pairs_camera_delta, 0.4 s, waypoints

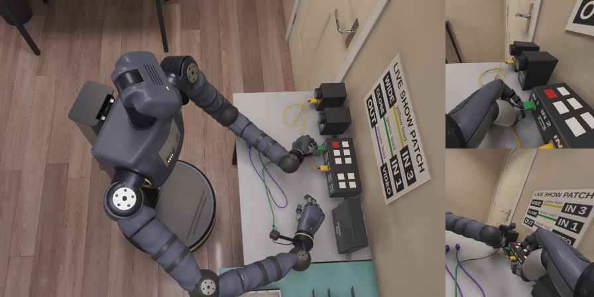R 280 189 1365, 1 -31 95, 52 -81 -27, 13, tips 15 27 124, 15 67 125, 7 44 74, -10 40 66, -22 39 60. L 383 2 1610, 67 25 70, 5 93 -37, 0, tips 15 -39 124, 15 -61 127, 6 -44 72, -10 -41 64, -21 -39 58. Base. Camera 2322, 3 -38 -93

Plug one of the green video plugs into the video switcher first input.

R: position x=+3 y=+1 z=+2 rotation rx=+0.0 ry=-0.2 rz=+0.1 grip=-1 thumb thumb_x=+0 thumb_y=+1 thumb_z=+0 index index_x=+0 index_y=-1 index_z=+0 middle middle_x=+0 middle_y=+0 middle_z=+0 ring ring_x=+0 ring_y=+0 ring_z=+0 little little_x=+0 little_y=+0 little_z=+0 | L: position x=-2 y=-5 z=+4 rotation rx=-0.2 ry=+1.6 rz=+1.0 thumb thumb_x=+1 thumb_y=+0 thumb_z=+0 index index_x=+1 index_y=+7 index_z=-2 middle middle_x=+0 middle_y=+1 middle_z=+1 ring ring_x=+0 ring_y=+0 ring_z=+0 little little_x=+0 little_y=+0 little_z=+1 | base forward=+0 left=+0 turn_left=-0.1
